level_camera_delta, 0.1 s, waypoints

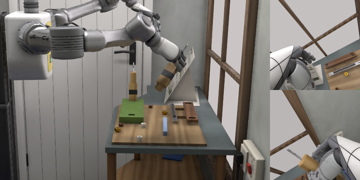R 172 281 1581, 30 62 73, 77 30 -57, 24, tips 14 25 134, 25 65 135, 6 66 136, -12 73 131. L 53 207 1942, 0 100 0, -99 0 -15, 104, tips 9 10 133, 25 -112 135, 6 -113 135, -11 -113 131. Camera 609, 0 25 97, 100 -1 0

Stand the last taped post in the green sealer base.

R459516541518485486485t503532489i497483493m500488495r500496499 L500500500500500500500
